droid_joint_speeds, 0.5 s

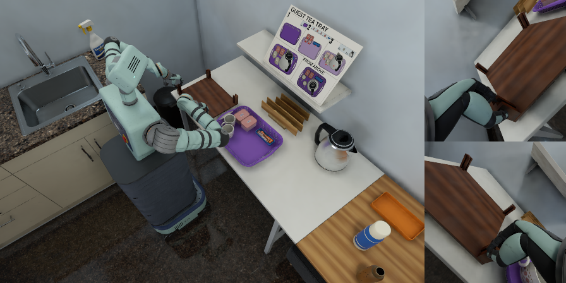R joints 58 22 -71 116 69 -132 142, 385 16 71, -2 0 -100, 100 -6 -2, 1, tips 11 33 103, 16 37 102, 2 56 108. L joints 54 90 -79 131 44 -55 95, 403 309 70, -3 0 -100, -100 6 2, 16, tips 16 -24 104, 17 -51 104, 4 -55 105. Torso joints 262. Base. Camera -117 -917 1318, 29 49 -83, 80 -60 -8

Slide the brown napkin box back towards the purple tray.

[-0.04, -0.03, -0.07, 0.04, -0.06, -0.09, 0.10, 1.00, 0.000, 0.000, 0.000, 0.000, 0.000, 0.000, 0.000, 0.000, 0.000, -0.10, 0.02, 0.01, 0.06, -0.20, 0.01, 0.12, 0.99, 0.000, 0.000, 0.000, 0.000, -0.003, 0.003, 0.000, 0.000, 0.000, 0.000, 0.000, 0.000, 0.000]
